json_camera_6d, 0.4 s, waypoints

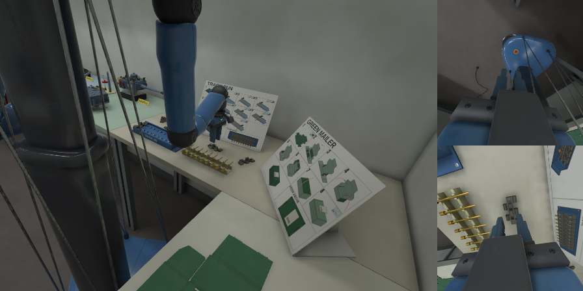R -18 -35 1049, -9 87 49, 61 -34 72, 28. L -570 -17 856, -9 87 49, 99 12 -3, 17. Base. Camera 547, 9 -87 -49
{"right": {"position": [-0.018, -0.035, 1.049], "rotation": [-0.785, -0.365, 0.500, 0.612, -0.337, 0.715], "gripper": 0.028}, "left": {"position": [-0.570, -0.017, 0.856], "rotation": [0.081, -0.484, 0.871, 0.992, 0.120, -0.025], "gripper": 0.017}, "base": [0.000, 0.000, 0.000]}

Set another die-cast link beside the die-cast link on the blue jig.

{"right": {"position": [-0.019, -0.005, 1.068], "rotation": [-0.785, -0.367, 0.498, 0.612, -0.336, 0.716], "gripper": 0.028}, "left": {"position": [-0.570, -0.017, 0.856], "rotation": [0.081, -0.485, 0.871, 0.992, 0.120, -0.025], "gripper": 0.017}, "base": [0.000, 0.000, 0.000]}
